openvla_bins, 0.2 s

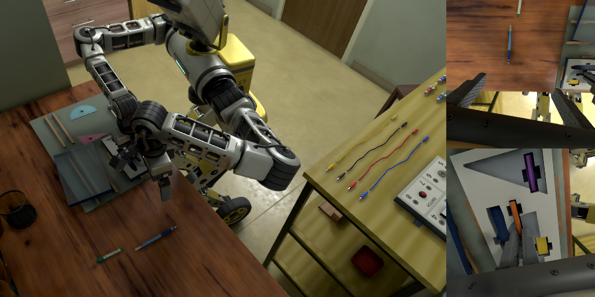R -300 11 1087, -10 63 77, 77 -45 46, 7. L -167 74 803, -9 63 77, -46 -71 53, 110. Base. Camera 1586, 9 -63 -77

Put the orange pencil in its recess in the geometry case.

128 129 130 128 128 128 0 128 128 128 128 128 128 255 128 128 128
